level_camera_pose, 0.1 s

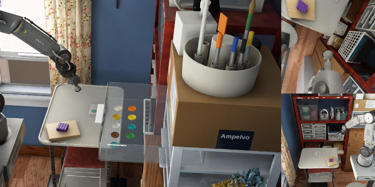R -205 984 1504, 32 92 22, 71 -38 59, 0. Base. Camera 2063, 3 55 83, 100 -6 0
R449746626532592522571462559000 B500500500

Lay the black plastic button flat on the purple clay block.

R444757632530592524568462562000
